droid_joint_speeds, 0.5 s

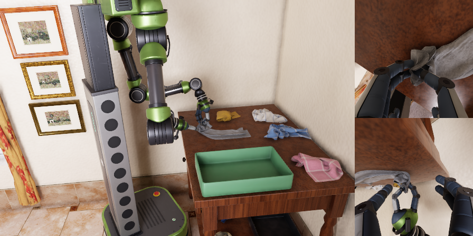R joints -68 -39 117 -66 -77 -17, 319 -64 824, 69 46 -56, -55 84 0, 89, tips 0 -54 146, 12 52 147, -12 53 147. L joints -30 3 100 26 -80 132, 437 -27 809, -2 9 -100, 20 -98 -9, 0, tips 0 5 141, 12 -8 144, -12 -8 144. Torso joints 629. Base. Camera -327 -1252 1542, 39 81 -43, 89 -46 -5

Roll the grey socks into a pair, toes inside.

[0.00, 0.00, 0.00, 0.00, 0.00, 0.00, 0.29, 0.000, 0.000, 0.000, 0.000, 0.000, 0.000, 0.000, 0.000, 0.000, -0.25, 0.32, -0.38, -0.44, -0.30, 0.24, 1.00, 0.000, 0.000, 0.000, 0.000, 0.000, 0.000, 0.000, 0.001, -0.002, 0.000, 0.000, 0.000, 0.000]
